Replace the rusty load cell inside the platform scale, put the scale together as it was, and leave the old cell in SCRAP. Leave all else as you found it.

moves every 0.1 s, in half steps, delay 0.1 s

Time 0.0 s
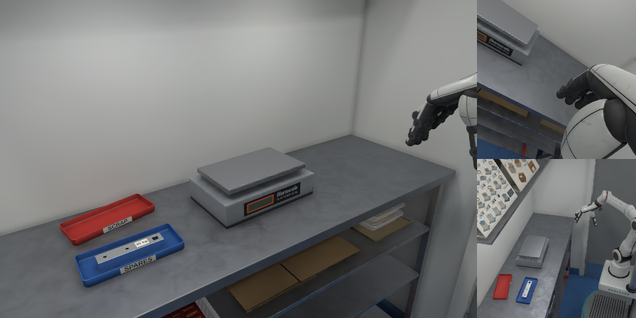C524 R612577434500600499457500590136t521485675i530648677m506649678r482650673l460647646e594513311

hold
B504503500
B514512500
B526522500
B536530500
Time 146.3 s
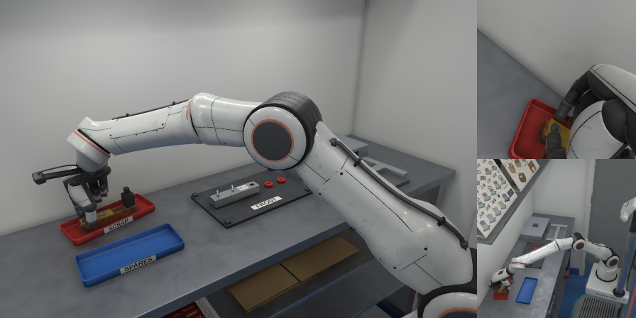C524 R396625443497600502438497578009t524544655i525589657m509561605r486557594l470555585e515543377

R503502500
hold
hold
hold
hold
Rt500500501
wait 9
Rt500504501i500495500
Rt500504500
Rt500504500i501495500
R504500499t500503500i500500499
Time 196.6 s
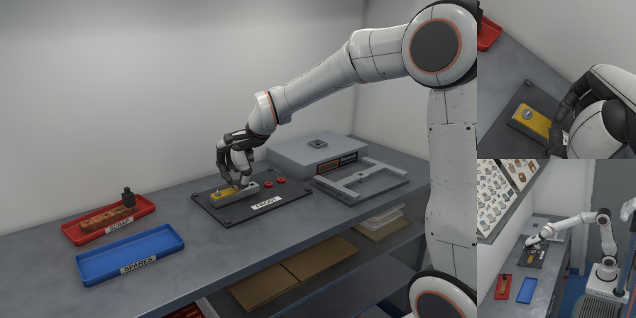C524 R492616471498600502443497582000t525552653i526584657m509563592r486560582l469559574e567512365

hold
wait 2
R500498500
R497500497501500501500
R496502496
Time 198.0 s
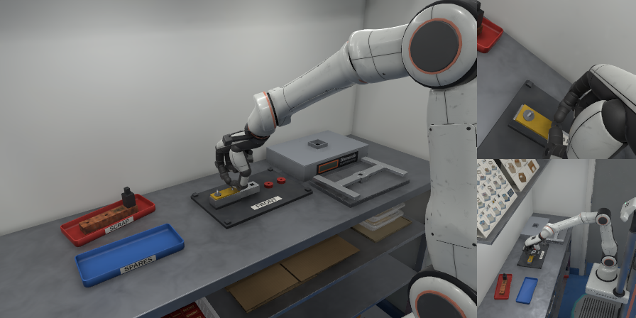C524 R491617471498600503443496582000t525552653i526584657m509563592r486560582l469559574e567512365

R503506500
R501498499
hold
hold
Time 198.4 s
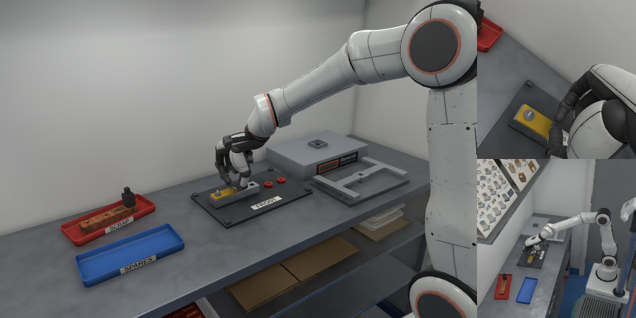C524 R491618471498600503443496582000t525552653i526583657m509563592r486560582l469559574e567512365

hold
hold
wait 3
R503500500
R503502500
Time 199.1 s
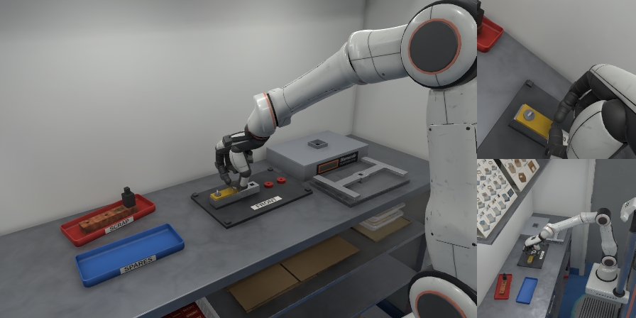C524 R491618471498600503443496582000t525552653i526583657m509563592r486560582l469559574e567512365

hold
hold
hold
R503500497
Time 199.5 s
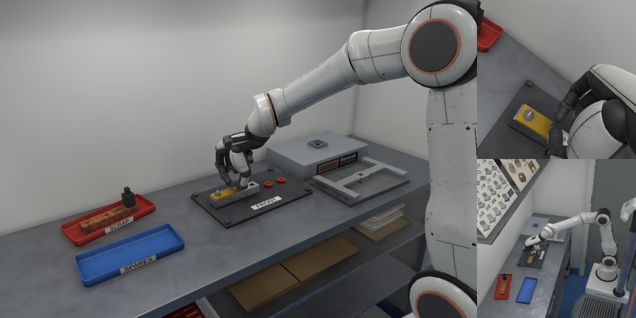C524 R491618471498600503443496582000t525552653i526583657m509563592r486560582l469559574e567512365

R504498499
hold
R500496497
R501496499
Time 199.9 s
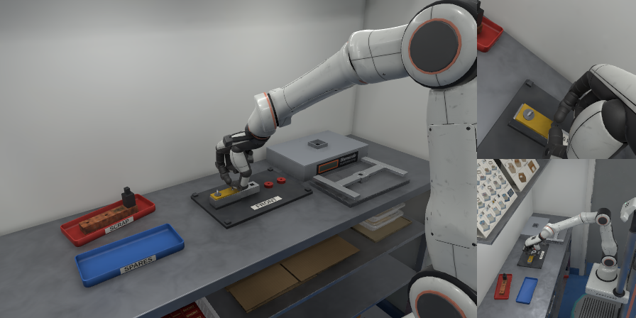C524 R491618471498600503443496582000t525552653i526583657m509563592r486560582l469559574e567512365

hold
R501500501
hold
R501502499
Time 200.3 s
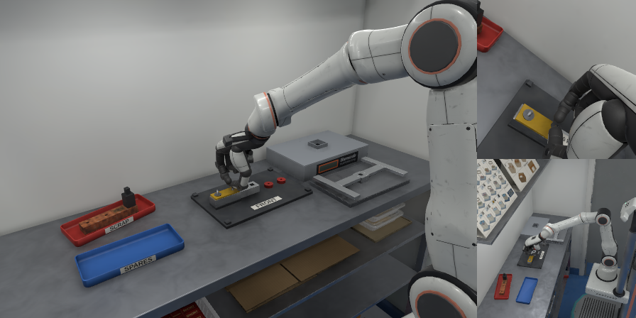C524 R491618471498600503443496582000t525552654i526583657m509563592r486560582l469559574e567512365

hold
R501502499
R500502497
R500500497
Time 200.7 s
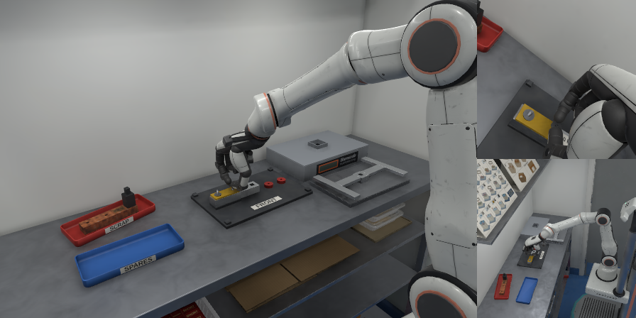C524 R491618471498600503443496582000t525552653i526583657m509563592r486560582l469559574e567512366

R501498499
hold
hold
R501500499
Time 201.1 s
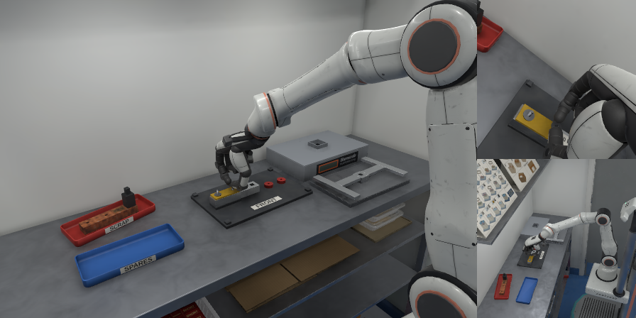C524 R491618471498600503443496582000t525552653i526583657m509563592r486560582l469559574e567512366

R501502499
R500502500
R501502499
hold
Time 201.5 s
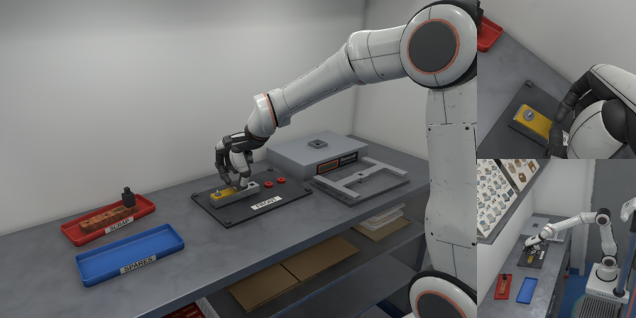C524 R491618472498600503443496582000t524552653i526583657m509563592r486560582l469559574e566512366

hold
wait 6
R503502500
hold
R501500499
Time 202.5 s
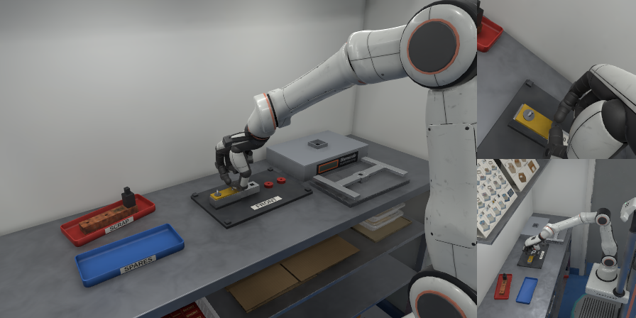C524 R491618472498600503443496582000t524552653i526583657m509563592r486560582l469559574e566512366

hold
R501498499
R501500499
R501502499
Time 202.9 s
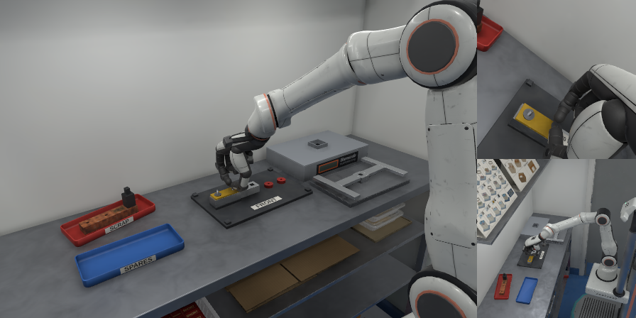C524 R491618472498600503443496582000t524552653i526583657m509563592r486560582l469559574e566512366

hold
R503502500
hold
R501502499
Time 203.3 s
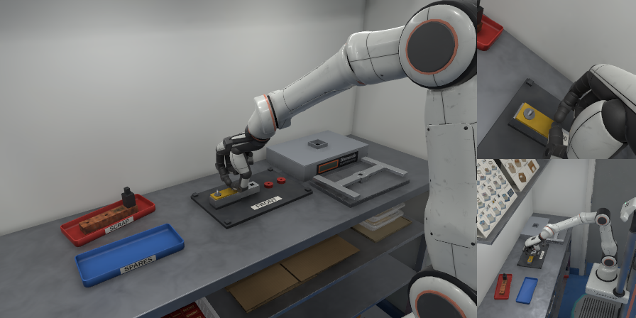C524 R491619472498600503443496582000t525552654i526583657m509563592r486560582l469559574e566512366

hold
R501500499
R501500499
R501502499
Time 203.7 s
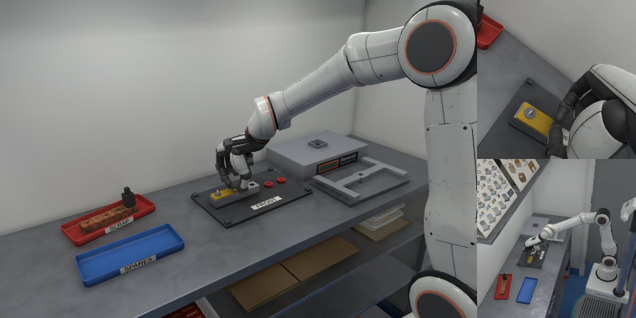C524 R491620472498600503443496582000t525552654i526583657m509563592r486560582l469559574e566512366

hold
R501500499
R501500499
R500502500
hold
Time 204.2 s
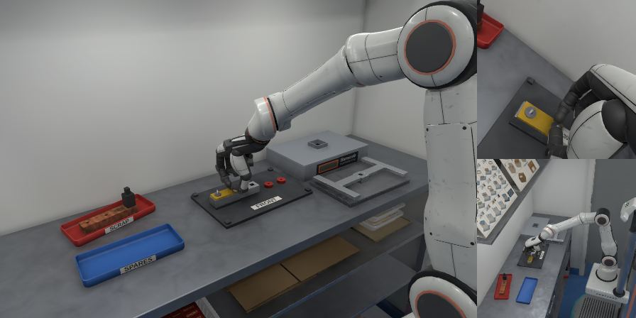C524 R491620472498600503443496582000t525552654i526583657m509563592r486560582l469559574e566512367

R501500499
R501500499
R503502500
R503502500
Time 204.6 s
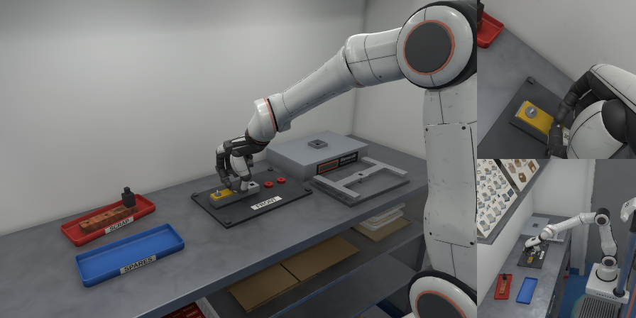C524 R491621472498600503443496582000t525552654i526583657m509563592r486560582l469559574e566512367

R501502499
R501504499499500501500
hold
R501502499
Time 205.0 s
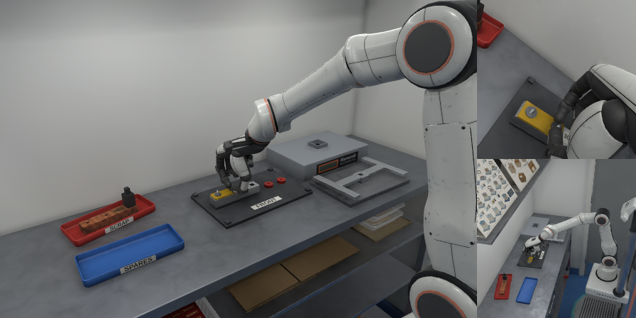C524 R491621472497600503443496582000t525551654i526583656m509563592r486560582l469559574e566512367

hold
hold
R501498499
hold
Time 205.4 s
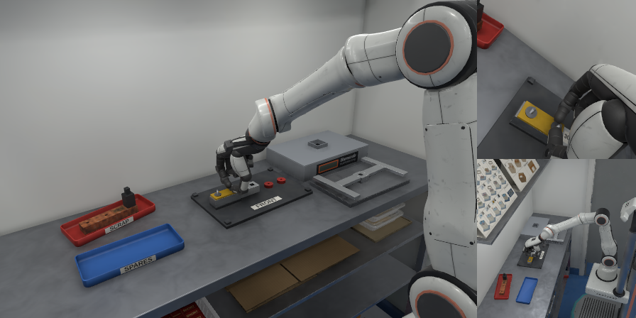C524 R491621472497600502443496582000t525551654i526583656m509563592r486560582l469559574e566512367

Rt501504499i500498500
hold
hold
hold
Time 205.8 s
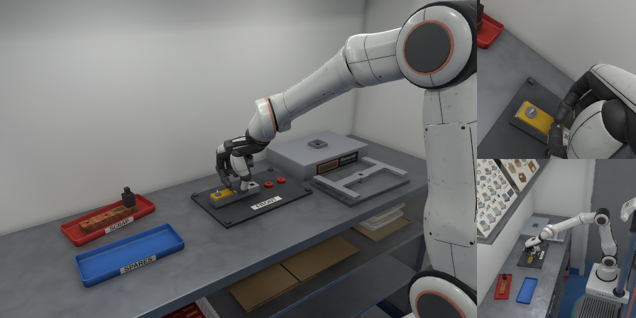C524 R491621472497600502443496582000t525552654i526583657m509563592r486560582l469559574e566512367

Rt500501500i500499500
Rt500499500i500501500
Rt500498500
Rt500497500i500503500
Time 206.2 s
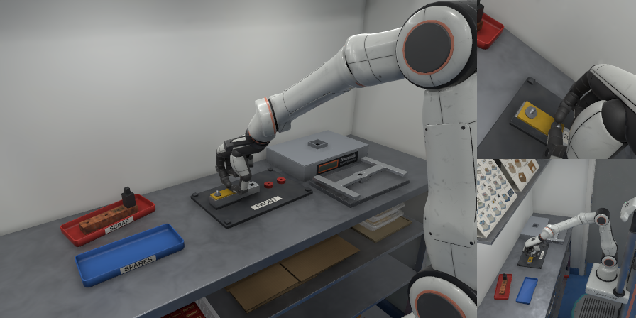C524 R491621472497600502443496582001t525551654i526583657m509563592r486560582l469559574e566512367

Rt500497500i500503500
Rt500495500i499506500m500500501r500499501l500500501
Ri499506500m500499507r500497504l500499502
Rm500500509r500496505l501496505
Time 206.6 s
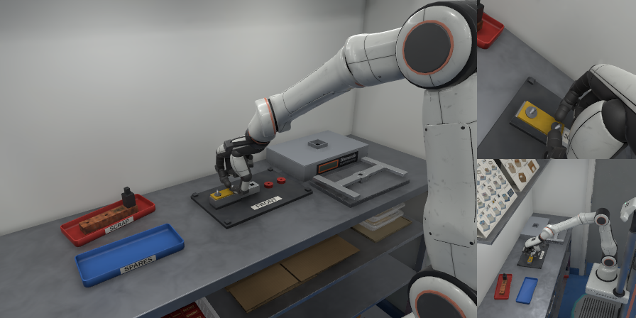C524 R491621472497600502443496582007t524547654i525588656m509563593r486559582l469559575e566512367

Rt500498500m500500509r500499508l501497505
Ri500499500m500500506l501499503
Rt500498501i500498500m500500503r500501505l501500502
R501496499t500500501m500500502r500500503l501500502
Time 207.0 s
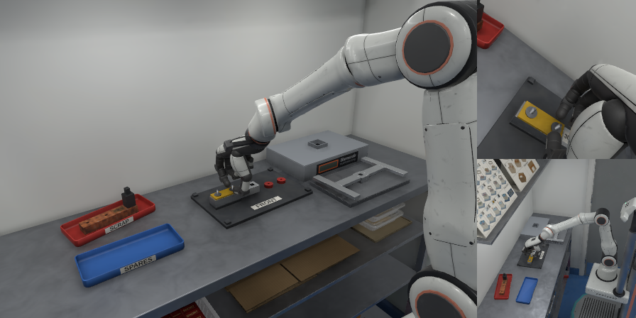C524 R491621472497600502443496582011t524544654i525591656m509562603r486557591l469555580e566512367

R501484499m500500502l501500502
R501470499r500500502l500500503
R503462500r500500501
R504466501t500497500i500502500l500500502
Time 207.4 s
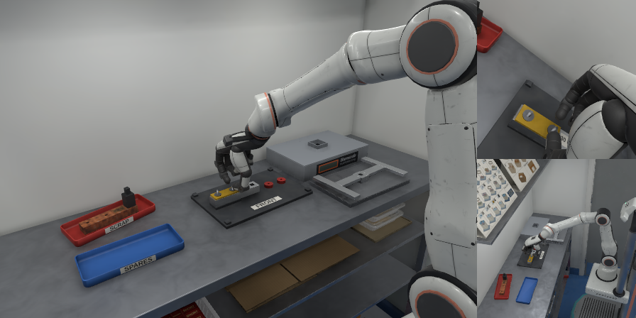C524 R491618472497600502443496582010t524544655i525590656m509562605r486557593l470555583e566512366

R521476516500494500500t499492500i499507500
R542486531500486500500
R561500544500480500500
R569510549500478500500
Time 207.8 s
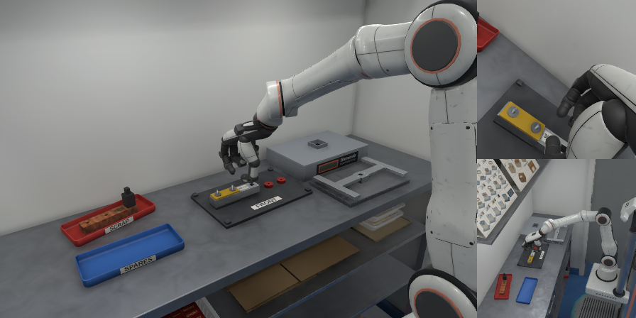C524 R497613476497600502437496578020t524537655i524596657m509562605r486557594l469555584e568512366

R575516555500478500500
R582518562500476500500
R586520564500474500500
R591522565501472499500
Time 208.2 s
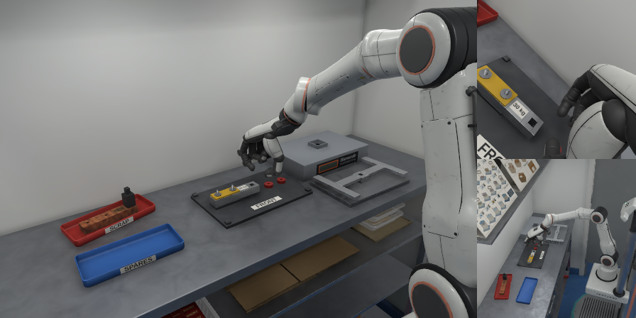C524 R513617489497600501424497565022t523536655i524596657m509562605r486557594l469555584e570514376

R581518558501474499500
R565514548501480499500
R544510532501488499500
R520504511500494500500
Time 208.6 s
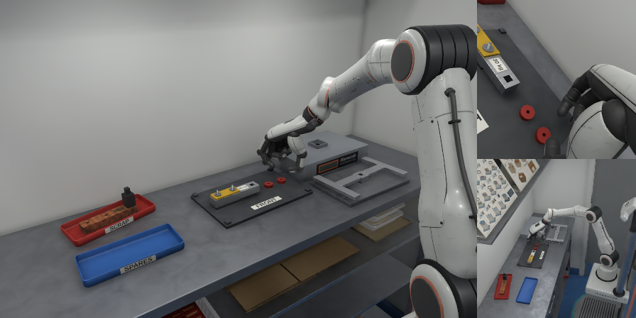C524 R529620501497600501414496551022t523536655i524596657m509562605r486557594l469555584e573521390

hold
hold
hold
hold
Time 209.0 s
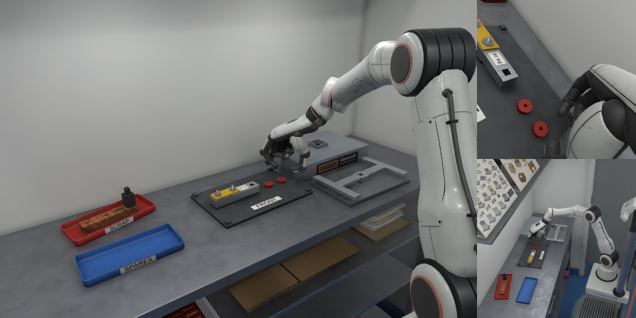C524 R530621502496600501413496550022t523536655i524596657m509562605r486557594l469555584e574522392

R493512487501500499500
R487526479
R489536483
R497534494
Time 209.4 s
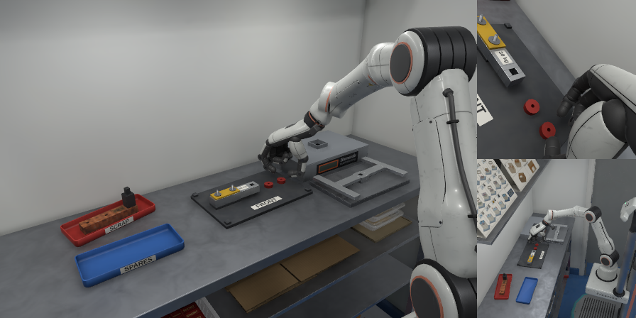C524 R529625499497600502413497550022t523536655i524596657m509562605r486557594l469555584e573521392

R501522499
R503506497
hold
hold
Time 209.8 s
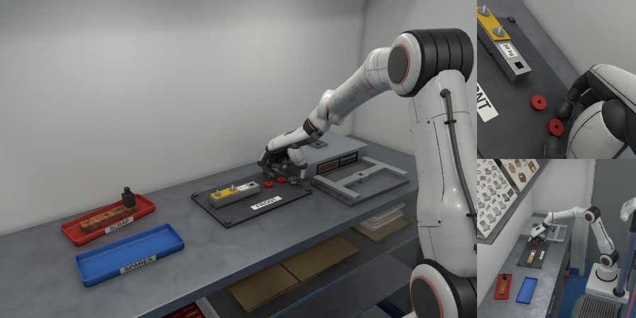C524 R529629499497600502413497550022t523536655i524596657m509562605r486557594l469555584e573522393

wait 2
R499498499499502499500
hold
R500500500500500500500
hold
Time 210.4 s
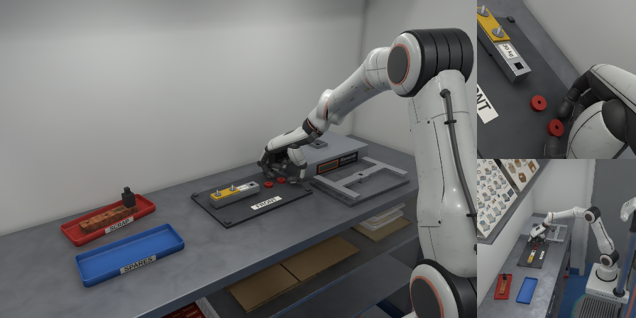C524 R528629499498600501414498551022t523536655i524596657m509562605r486557594l469555584e573522393

R501502499
R500502497
R500504497
R501504499
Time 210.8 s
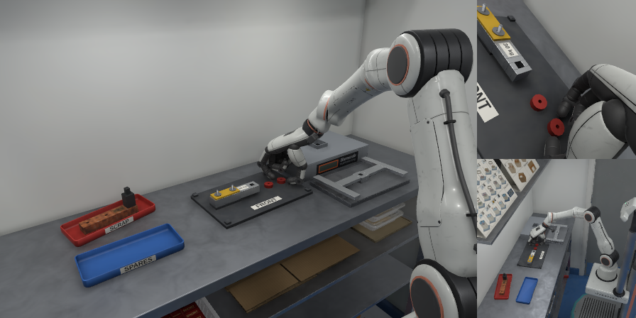C524 R528630499498600501414497550022t523536655i524596657m509562605r486557594l469555584e573522393

R501498499
Rt501501500
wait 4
Rt500501500i500498500
Rt500507500i501493500
Rt500508500i501492500
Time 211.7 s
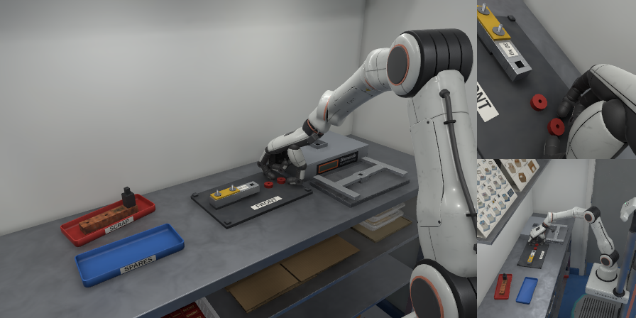C524 R529630499498600501414497550020t524537655i524596656m509562605r486557594l469555584e573522393

Rt500502499i500498499m500500499r500500499l501500499
Rt500496500i500499500m499500500r499500500l501500500
Rt500496500i500498500
Rt500500499i501496499m500500498r500500498l500501498
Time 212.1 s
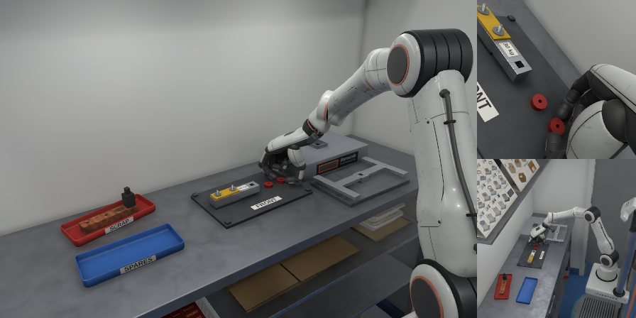C524 R529630499498600501414497550013t524542654i525591656m509562605r486557594l470555584e573522393

Rt500502500i500499500m500500501r501500500l500500501
Rt500506500i500496500m500500501l500500501
Rr500500501
Rt500499500i500499500
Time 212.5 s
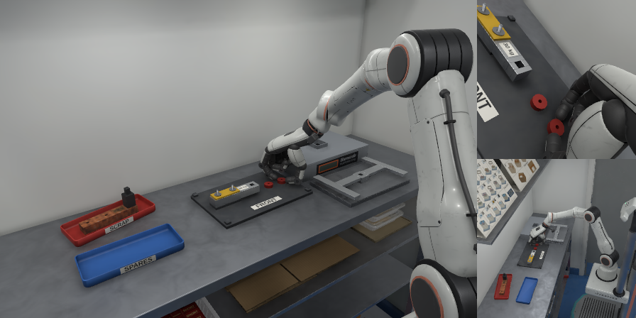C524 R529630499498600501414497550011t524542654i525588657m509561605r486557593l470555584e573522393

Rt500500499i500498498m500500499r500500499l501500499
Rt501503499i501496498m500500496r500500496l501501496
Rt501504499m500500495
Rt501505499i501496499m500500495r500500496l501501496
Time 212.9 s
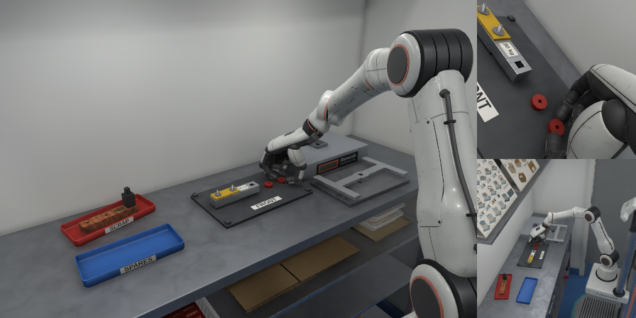C524 R529630499498600501414497550010t524543654i525587656m509561604r486557593l470555584e573522393

Rm500500495r500500496l501501496
Rm500500496r500500496
Rm500500496r500501496l500501497
R500478497m500500496r500501496l500501497
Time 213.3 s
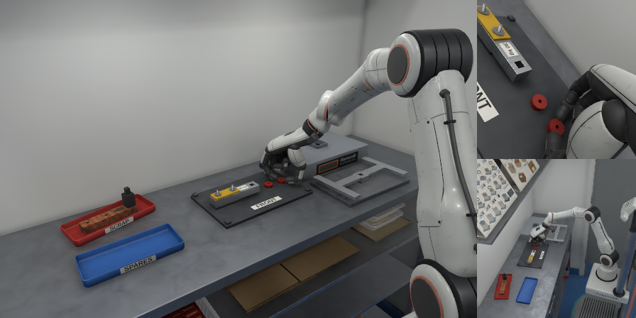C524 R529630499498600501414497550009t524544654i526587656m509562597r486557587l470557578e573522393

R497454497m500500496r499501496l500501497
R486444489500504500500m500501496r499501496l500501497
R469456475500508500500
R446466460500514500500m500502498r500502498l500501498
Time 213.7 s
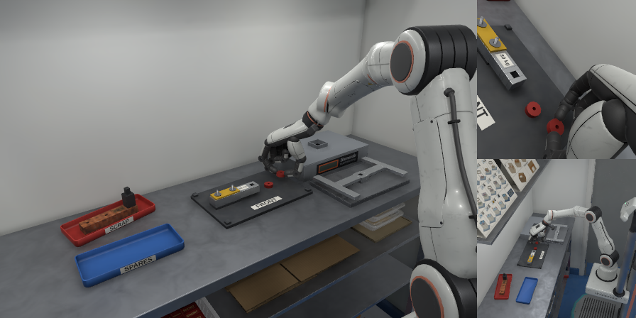C524 R527622498497600501414497551009t524544654i526587656m509562592r486558582l470558574e573520390

R428472448500518500500
R419478439500520500500
R418482438500522500500m500500499r499502499
R415484438500522500500
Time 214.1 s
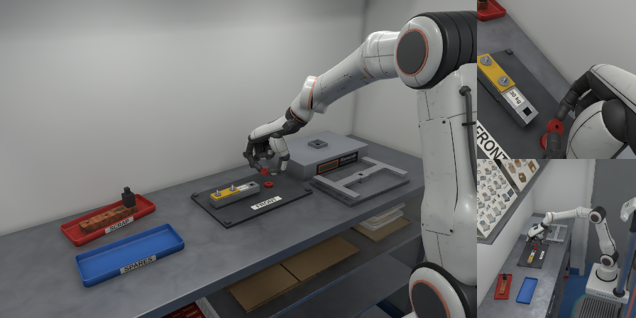C524 R513616488498600501422497562010t524544654i526587656m509564590r486560580l469560572e570515378

R416484439500522500500
R422486442500520500500
R428488445500518500500
R439490453500516503500
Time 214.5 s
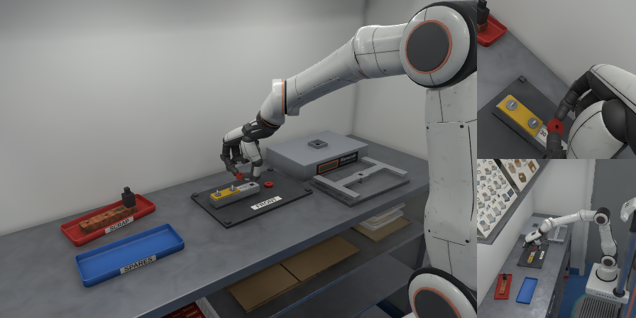C524 R497614477499600502432498573010t524544654i526587656m509564589r485561579l469560572e567512368

R453494465500512503500
R465500473499510501500
R467506476499510501500
R480512483
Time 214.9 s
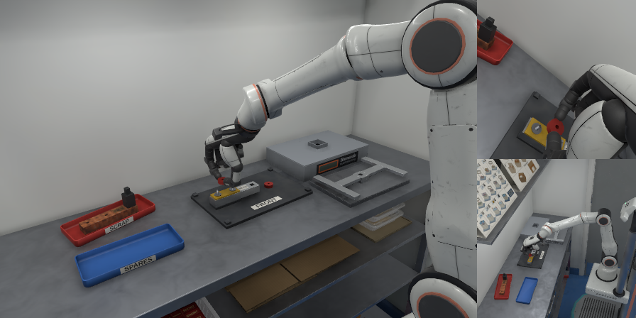C524 R484612467498600502441497580010t524544654i526587656m509564589r485561579l469560572e566512364

R494514492
R501508499
hold
hold
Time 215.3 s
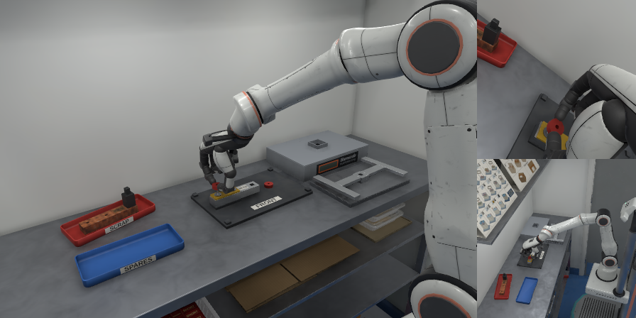C524 R481615465498600502443497582010t524544654i526587656m509564589r485561579l469560572e565512364

hold
R501500499500502500500
R503502500499502499500
R503504500
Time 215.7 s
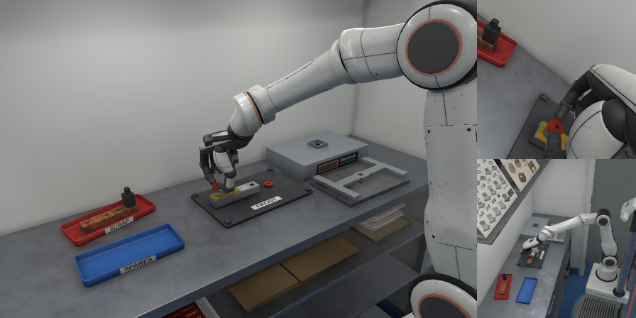C524 R481615465498600502443497582010t524544654i526587656m509564589r485561579l469560572e565512364

R503506500
R501504499
R501502499
R501502499
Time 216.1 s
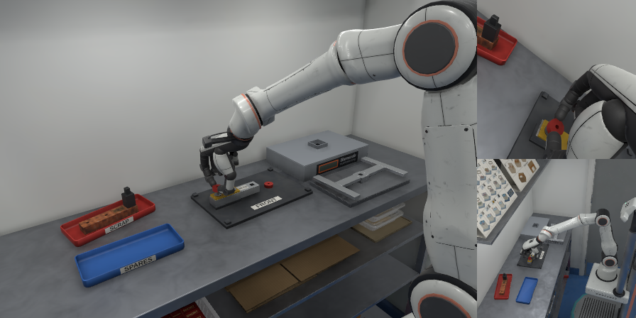C524 R481617465499600501443498582010t524544654i526587656m509564589r485561579l469560572e564512365

hold
R501502499
R501502499
R503506497
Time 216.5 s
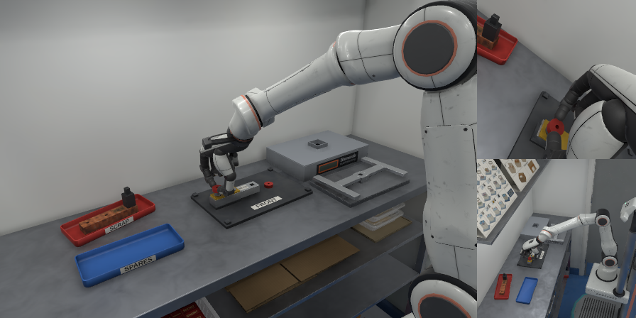C524 R481617465499600502443498582010t524544654i526587656m509564589r485561579l469560572e564512365

R503506497
R503506500
R501496499
hold
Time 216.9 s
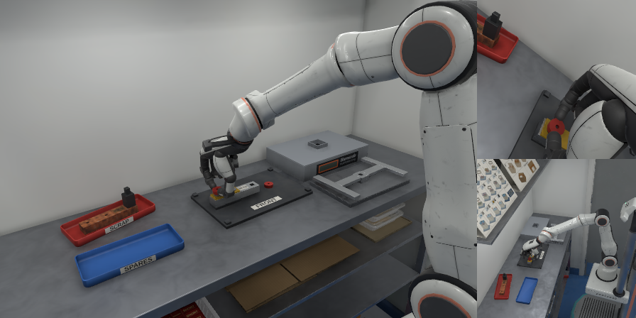C524 R481619465499600502443498582010t524544654i526587656m509564589r485561579l469560572e564512366

Rt501504499i500496499
hold
hold
hold
